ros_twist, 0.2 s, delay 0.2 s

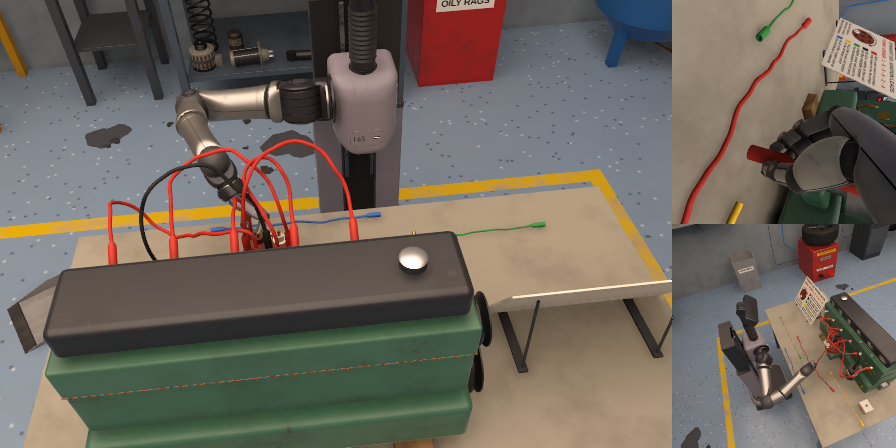R 398 -301 93, 51 -19 -84, 26 96 -5, 9, tips 14 33 104, 17 56 106, 2 53 106, -8 32 50. Base. Camera 1331 -174 1102, -69 5 -72, 11 99 -4

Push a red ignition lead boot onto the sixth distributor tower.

twist: {linear: {x: 0.000, y: 0.000, z: 0.000}, angular: {x: 0.00, y: 0.00, z: 0.00}}
gripper: {position: 0.000}
thumb: {thumb_x: 0.000, thumb_y: 0.000, thumb_z: 0.000}
index: {index_x: 0.000, index_y: 0.000, index_z: 0.000}
middle: {middle_x: 0.000, middle_y: 0.000, middle_z: 0.000}
ring: {ring_x: 0.000, ring_y: 0.000, ring_z: 0.000}
cmd_vel: {linear: {x: 0.000, y: 0.000}, angular: {z: 0.00}}
